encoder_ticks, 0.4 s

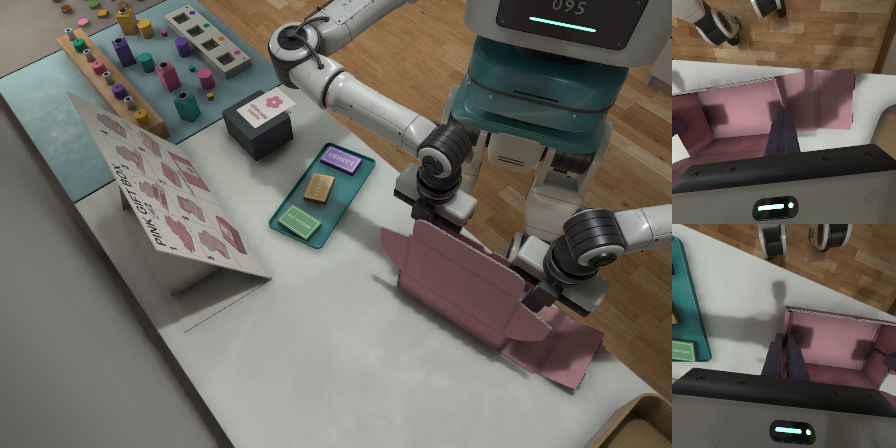R joints 79 32 -90 106 -100 89 -90, 415 -111 70, -1 -2 -100, 26 96 -3, 9. L joints 83 28 -94 89 -93 79 -134, 482 92 64, -2 -9 -100, 27 96 -9, 0. Torso joints 353. Base. Camera 932 -29 910, -49 -25 -84, -39 92 -5
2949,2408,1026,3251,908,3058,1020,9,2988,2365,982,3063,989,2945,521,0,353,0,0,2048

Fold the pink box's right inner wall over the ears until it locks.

2934,2420,1022,3258,891,3031,1021,26,2984,2363,979,3060,990,2945,520,0,352,0,0,2048
